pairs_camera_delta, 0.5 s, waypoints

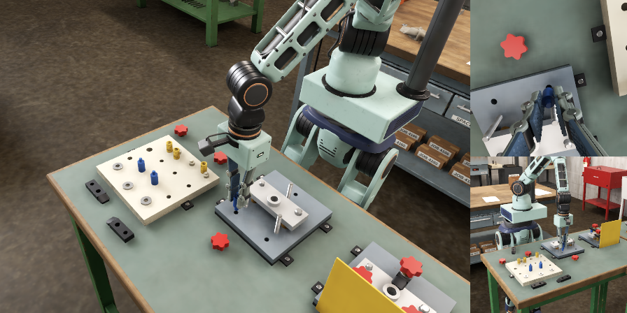R 6 88 831, -6 76 65, -67 -51 54, 17. Base. Camera 1543, 7 -76 -65

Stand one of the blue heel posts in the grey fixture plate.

position x=-1 y=+10 z=+9 grip=-17
